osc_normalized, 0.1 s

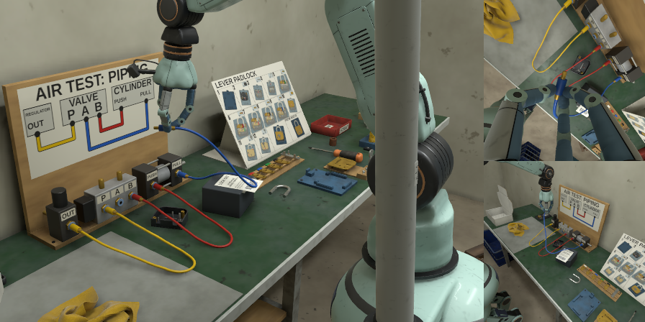R 499 33 301, 9 7 -99, 34 -94 -3, 5, tips 0 -22 145, 6 1 147, -3 1 146. Base. Camera -247 815 676, 53 -75 -40, -81 -58 2

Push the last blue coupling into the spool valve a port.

[0.088, 0.034, -0.134, -0.007, 0.009, -0.108, 0.54, 0.000, 0.000, 0.000, 0.000, 0.000, 0.000, 0.000, 0.000, 0.000, 0.000, 0.000, 0.000]
